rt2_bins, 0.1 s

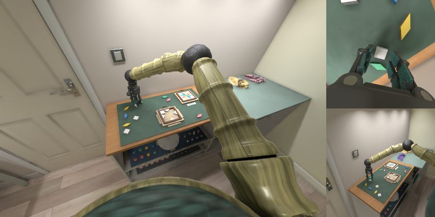R 871 109 60, 0 0 -100, 70 71 0, 46. Base. Camera 132 -12 642, 73 -10 -68, -14 -99 0

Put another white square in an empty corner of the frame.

0 128 128 124 128 128 128 150 128 128 128
